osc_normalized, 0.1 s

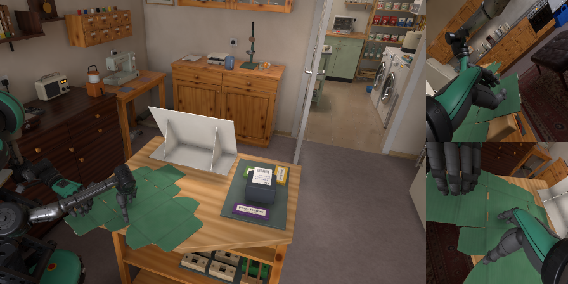R 582 -120 26, 4 -15 -99, -26 95 -15, 96, tips 15 -12 123, 21 106 124, 6 112 124, -13 107 122, -28 104 102. L 417 -122 31, 39 -23 -89, -73 51 -45, 20, tips 30 -41 118, 21 -76 125, 4 -76 125, -13 -77 122, -28 -79 109. Base. Camera 802 -947 791, 11 86 -49, 99 -11 3

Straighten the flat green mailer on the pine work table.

[0.000, 0.000, 0.000, 0.000, 0.000, 0.000, -1.00, 0.000, 0.000, 0.000, 0.000, 0.000, 0.000, -0.007, -0.010, 0.007, 0.000, 0.000, 0.000, 0.000, 0.000, 0.000, 0.000, 0.000, 0.000, 0.000, 0.000, 0.000, 0.22, -0.036, 0.049, 0.014, 0.000, 0.000, 0.000, 0.000, 0.000, 0.000, 0.000, 0.000, 0.000, 0.000, 0.000, 0.000, -0.001, 0.003, 0.002]
